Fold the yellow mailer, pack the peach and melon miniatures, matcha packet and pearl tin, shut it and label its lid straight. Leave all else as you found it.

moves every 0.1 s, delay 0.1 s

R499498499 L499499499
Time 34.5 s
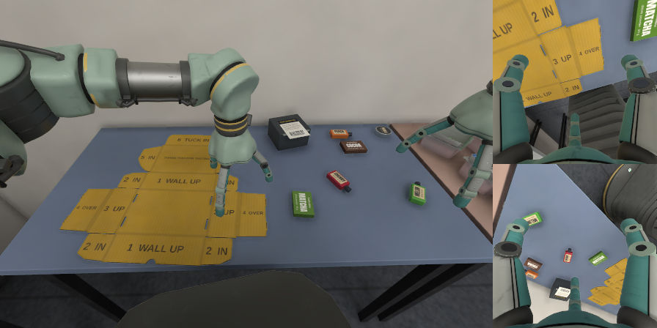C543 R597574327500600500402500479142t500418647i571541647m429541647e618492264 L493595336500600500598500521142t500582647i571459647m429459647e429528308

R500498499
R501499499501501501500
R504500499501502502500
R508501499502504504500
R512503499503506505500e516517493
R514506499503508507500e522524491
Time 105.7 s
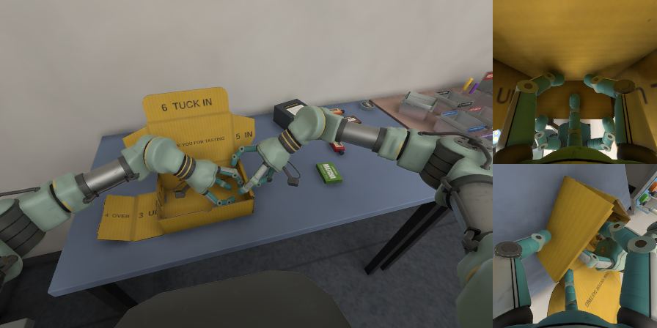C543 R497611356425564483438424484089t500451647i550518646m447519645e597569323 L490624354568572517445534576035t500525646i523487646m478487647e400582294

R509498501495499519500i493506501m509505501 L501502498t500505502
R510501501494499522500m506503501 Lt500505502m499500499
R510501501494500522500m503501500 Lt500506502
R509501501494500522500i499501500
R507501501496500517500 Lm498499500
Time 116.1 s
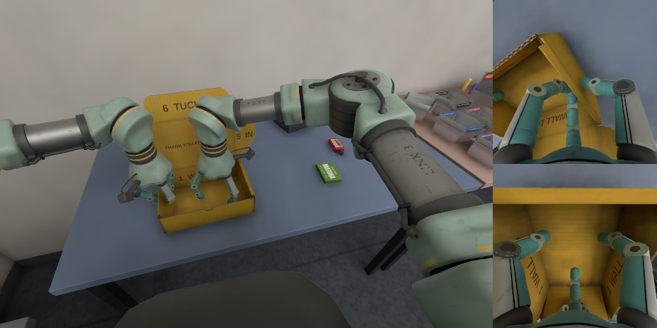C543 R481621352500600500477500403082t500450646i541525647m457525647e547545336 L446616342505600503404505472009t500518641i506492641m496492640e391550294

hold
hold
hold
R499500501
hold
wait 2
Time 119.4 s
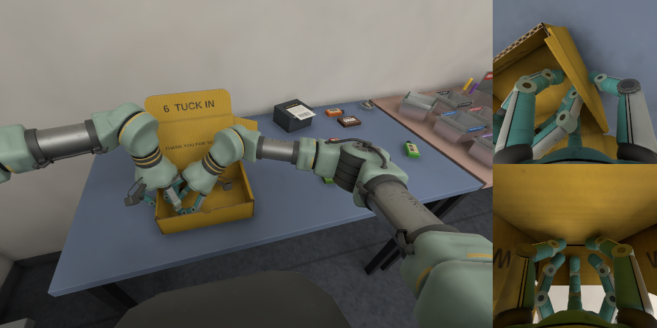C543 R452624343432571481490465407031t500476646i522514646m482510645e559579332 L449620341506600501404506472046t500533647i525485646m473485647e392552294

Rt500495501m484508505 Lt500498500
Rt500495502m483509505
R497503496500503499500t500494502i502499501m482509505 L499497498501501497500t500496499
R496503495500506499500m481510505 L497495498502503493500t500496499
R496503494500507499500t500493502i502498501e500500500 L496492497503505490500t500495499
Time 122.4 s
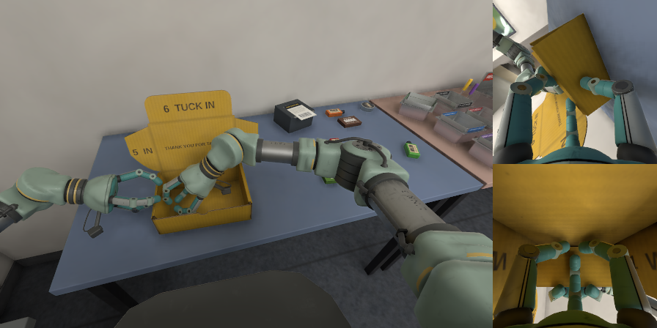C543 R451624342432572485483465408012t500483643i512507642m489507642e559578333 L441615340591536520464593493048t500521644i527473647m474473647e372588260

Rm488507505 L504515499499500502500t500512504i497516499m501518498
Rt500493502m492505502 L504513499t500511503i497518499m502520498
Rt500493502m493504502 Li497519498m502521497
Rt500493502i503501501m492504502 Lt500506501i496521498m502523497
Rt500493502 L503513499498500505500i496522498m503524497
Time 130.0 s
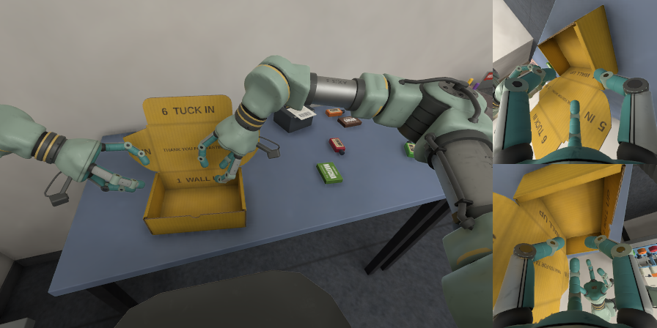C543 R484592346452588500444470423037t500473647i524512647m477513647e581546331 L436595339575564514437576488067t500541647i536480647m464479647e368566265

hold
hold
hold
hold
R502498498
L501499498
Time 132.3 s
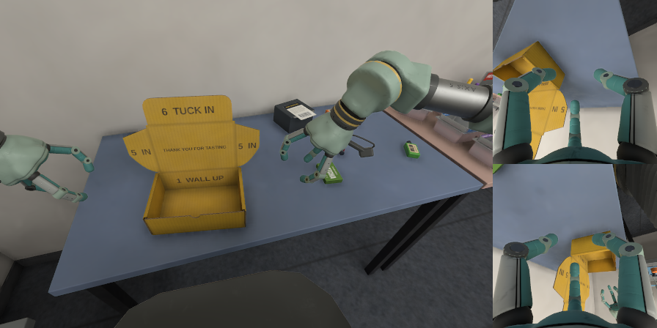C543 R538592349464592517430485431061t500462647i533519647m467519647e621545306 L402593330527592527406531487067t500541647i536480647m464479647e361551250

R562499503504506496500 L470496491502497516500
R562499502504505496500 L483497495
R550499502503504496500
R530499501 L499499499500500501500
hold
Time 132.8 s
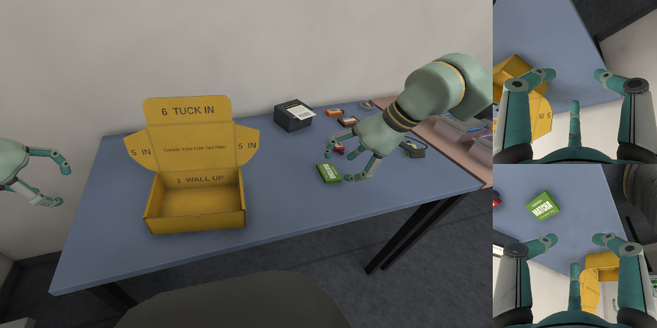C543 R562592351470592524424492435061t500462647i533519647m467519647e632547291 L394592329513595529403518485067t500541647i536480647m464479647e360549247

hold
L500499499
hold
hold
hold
B499497504
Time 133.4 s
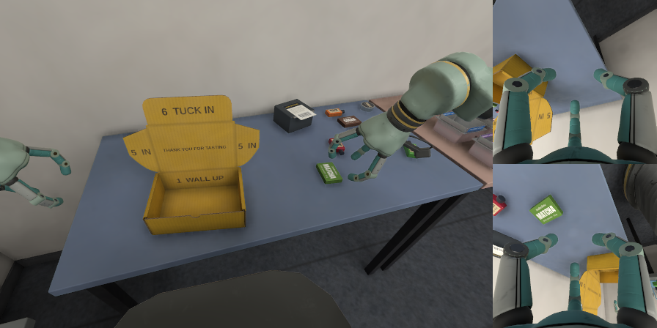C543 R563592351471593524424492435061t500462647i533519647m467519647e632547291 L394592328513595529403518485067t500541647i536480647m464479647e360549247

B496491510
B493483518
B491476524
B489470531
B486463538
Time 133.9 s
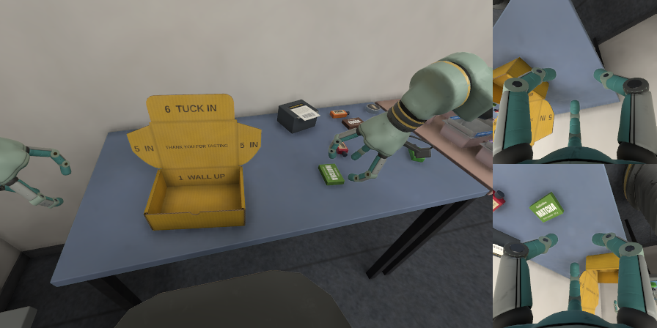C543 R563592351471593524424493435061t500462647i533519647m467519647e634547292 L394592328513595529403518485067t500541647i536480647m464479647e362549245

B484457545
B483451551
B481447556
B480442561
B479438565
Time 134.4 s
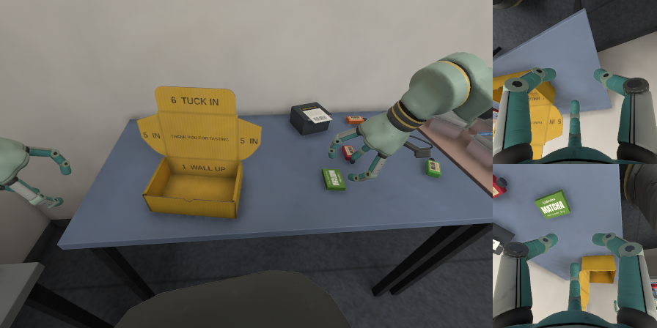C543 R563592351471593524424493435061t500462647i533519647m467519647e634547293 L394592328513595529403518485067t500541647i536480647m464479647e363549243

B478434568
B477431571
B476429573
B476428575
B476428575
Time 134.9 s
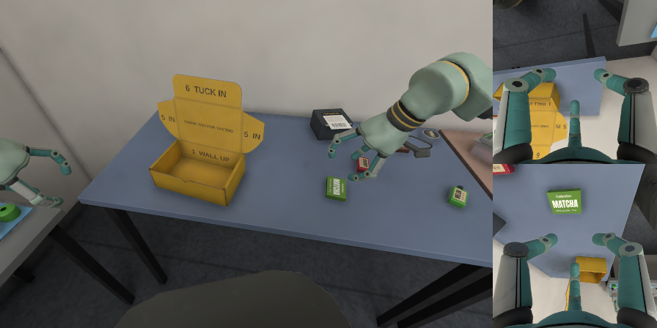C543 R563592352471593524424492435061t500462647i533519647m467519647e634547294 L394592329513595529403518485067t500541647i536480647m464479647e363549243

B476427576
B476428575
B476430573
B477432570
B478435567
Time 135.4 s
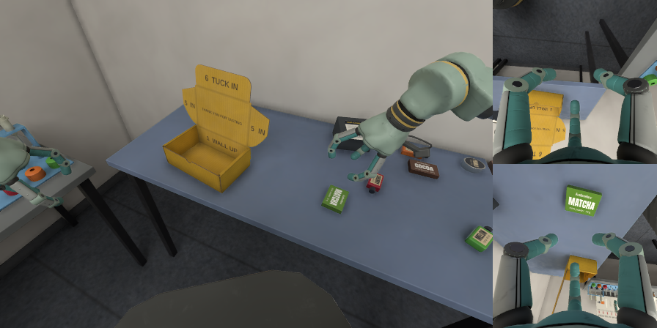C543 R562592352471593523424492435061t500462647i533519647m467519647e634547294 L394592329513595529403518485067t500541647i536480647m464479647e363549244

B479439564
B480443560
B482448555
B484453549
B485459543
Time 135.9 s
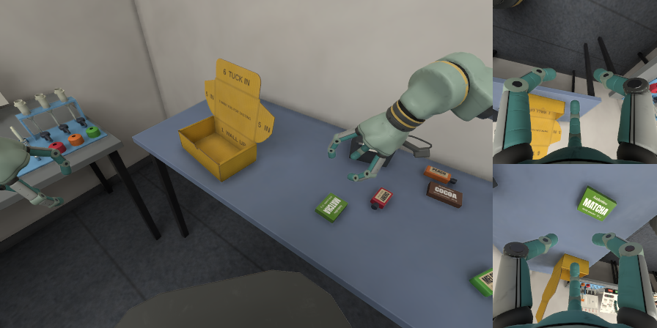C543 R562592352470593523424492435061t500462647i533519647m467519647e633547293 L393592329513595529403518485067t500541647i536480647m464479647e361549245

B487465536
B489472530
B492478523
B494485516
B497493508
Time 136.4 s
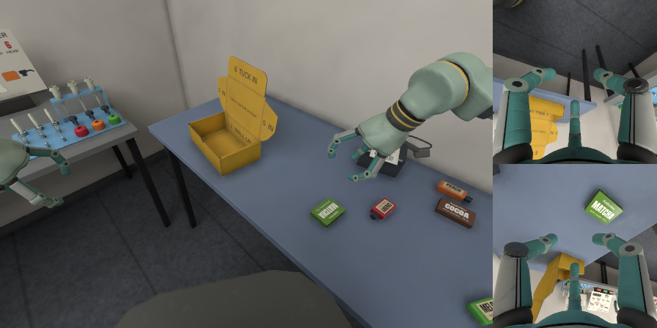C543 R562592352471593523424492435061t500462647i533519647m467519647e632547292 L393592329513595529403518485067t500541647i536480647m464479647e360549247

hold
hold
hold
hold
hold
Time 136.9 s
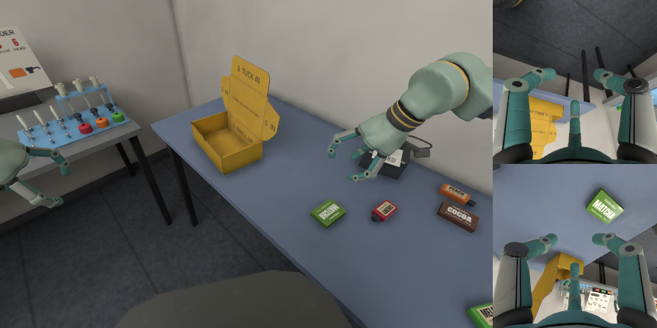C543 R563592351471593523424492435061t500462647i533519647m467519647e633547291 L394592328513595529403518485067t500541647i536480647m464479647e360549247

R520501493499502497500
R538502488497504495500
R553503483496506493500
R555504482495506492500
R551506483495505492500
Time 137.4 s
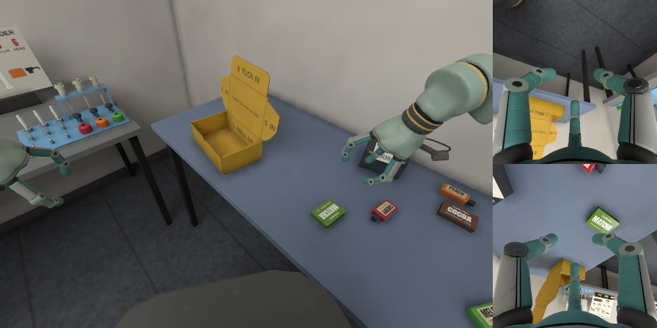C543 R576593348477595522421495439061t500462647i533519647m467519647e637549282 L394592328513595529403518485067t500541647i536480647m464479647e360549247

R546509486494504491500
R537515489492504491500
R528521492490503490500
R517528494487502490500
R509531497486501490500
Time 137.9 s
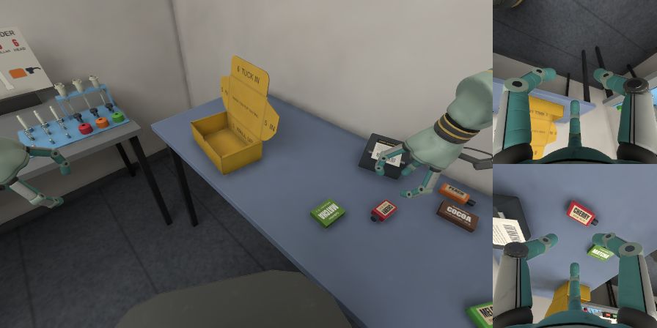C543 R594600343492599511417499445061t500462647i533519647m467519647e638551279 L394592329513595529403518485067t500541647i536480647m464479647e360549248

R503523499490500493500
R501511499495500496500
hold
hold
hold
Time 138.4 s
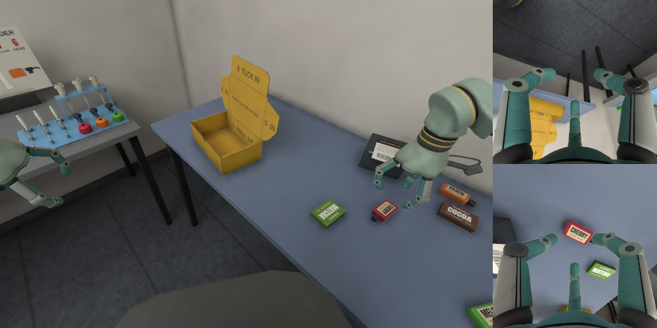C543 R596608342500600500416500445061t500462647i533519647m467519647e636551283 L394592328513595529403518485067t500541647i536480647m464479647e360549247

hold
hold
R499499500
R498498500
hold
hold
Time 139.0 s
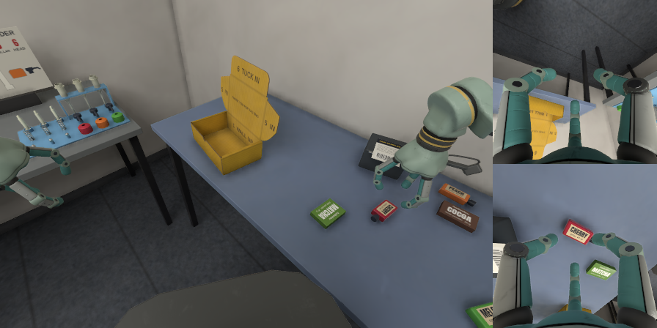C543 R595608342500600500416500445061t500462647i533519647m467519647e636551284 L394592328513595529403518485067t500541647i536480647m464479647e360549247

hold
R501511499500499500500
R502523499500498500500
R502530498500498500500
R502527499500498500500
R501523499
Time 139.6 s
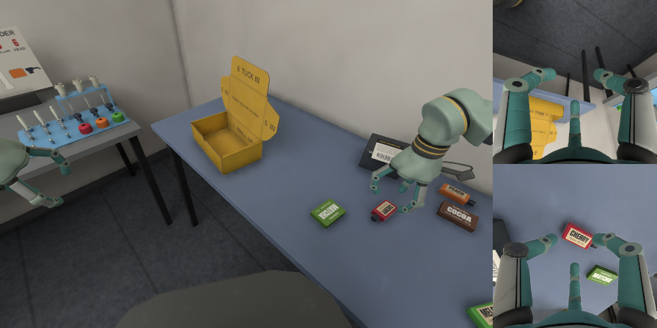C543 R596616342500600500418500443061t500462647i533519647m467519647e636553284 L394592328513595529403518485067t500541647i536480647m464479647e360549247

R500520499
R500518499
R500516499
R500510499
R500504499
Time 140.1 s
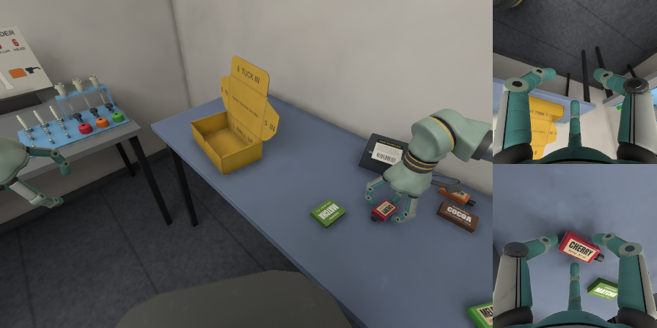C543 R596625342500600500418500443061t500462647i533519647m467519647e636555285 L394592328513595529403518485067t500541647i536480647m464479647e360549247

hold
hold
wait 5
Rt500506500i495497500m505497500
hold
Ri495497500m505497500
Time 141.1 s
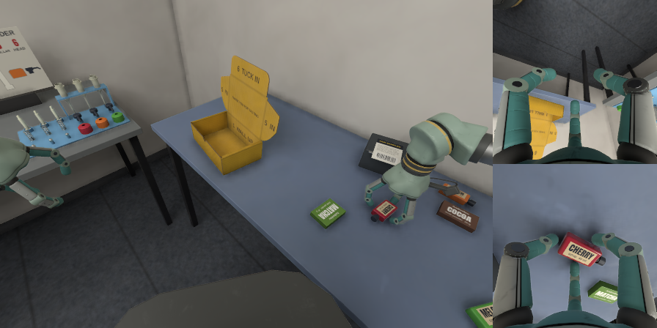C543 R596625342500600500418500443053t500466647i531518647m470517647e636555285 L394592328513595529403518485067t500541647i536480647m464479647e360549247

Rt500506500i494497500m506497500
Rt500506500i495497500m506497500
Rt500506500i495497500
Rt500500499i494496499m506497499
Rt500502499i497498499m503498499
Rt500506498i493496497m507496497
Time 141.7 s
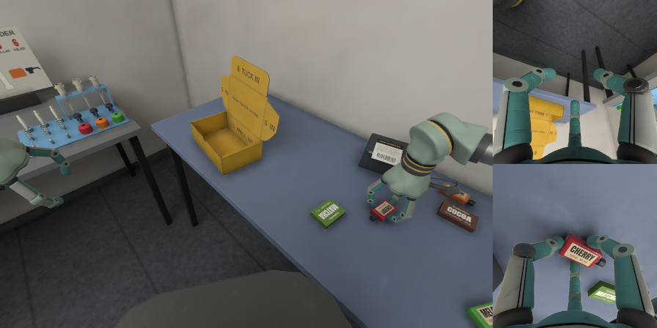C543 R596625342500600500418500443041t500471647i525514647m476513647e636555284 L394592328513595529403518485067t500541647i536480647m464479647e360549247

Rt500511497i489494495m511495495
Rt500511497i487493495m512494495
hold
Rt500509497
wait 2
R500488498500498500500
R500479496501496500500
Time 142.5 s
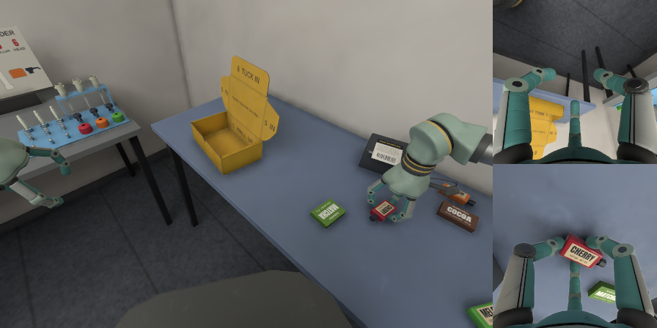C543 R596625342500600500418500442038t500473646i524514647m477513646e636555284 L394592328513595529403518485067t500541647i536480647m464479647e360549247

R499478493501491500500
R498485490501486499500
R497492488500481499500
R497496488500479500500
R497498487499478500500
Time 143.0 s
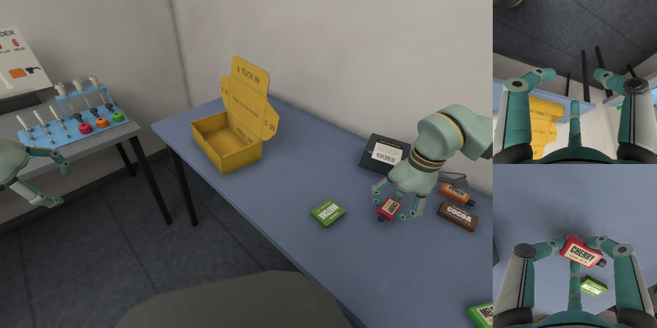C543 R595619338500600501433501426038t500473646i524514647m477513646e637554281 L394592328513595529403518485067t500541647i536480647m464479647e360549247

R497499486499478500500
R497499486500479500500
R497500487500480500500
R498504490500483500500
R498508492500488500500
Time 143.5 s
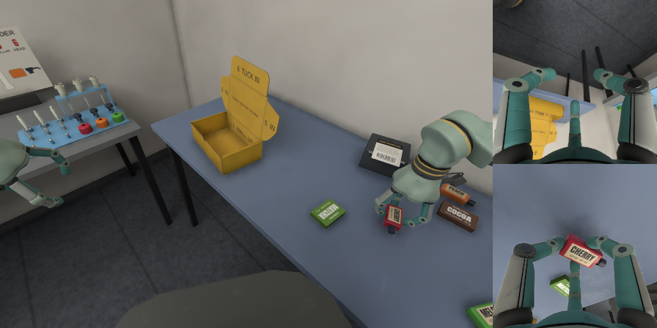C543 R594619333500600500459500409038t500473646i524514647m477513646e639554278 L394592328513595529403518485067t500541647i536480647m464479647e360549247

R499513495500493500500
R500516497
R500512499
hold
hold
